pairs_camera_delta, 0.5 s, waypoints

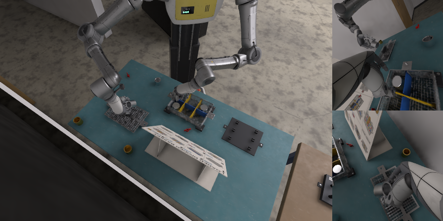R -213 -32 996, 28 -16 94, 13 98 13, 25, tips 14 20 134, 16 75 135, 7 48 68, -11 47 60. L 81 -75 1054, -9 54 83, 99 -5 14, 37, tips 13 -14 134, 16 -88 135, 7 -47 79, -11 -44 70. Base. Camera 1843, -3 -49 -87

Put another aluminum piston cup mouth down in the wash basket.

R: position x=+55 y=-57 z=+18 rotation rx=+27.3 ry=+21.0 rz=+6.6 grip=-15 thumb thumb_x=+2 thumb_y=+36 thumb_z=-11 index index_x=+7 index_y=-35 index_z=-14 middle middle_x=+0 middle_y=+0 middle_z=+0 ring ring_x=+0 ring_y=+0 ring_z=+0 | L: position x=+30 y=-59 z=-28 rotation rx=-13.6 ry=-11.6 rz=+26.5 grip=-1 thumb thumb_x=+1 thumb_y=+1 thumb_z=+0 index index_x=+0 index_y=+0 index_z=+0 middle middle_x=+0 middle_y=+0 middle_z=+1 ring ring_x=+0 ring_y=+0 ring_z=+0 | base forward=+0 left=+0 turn_left=+0.0
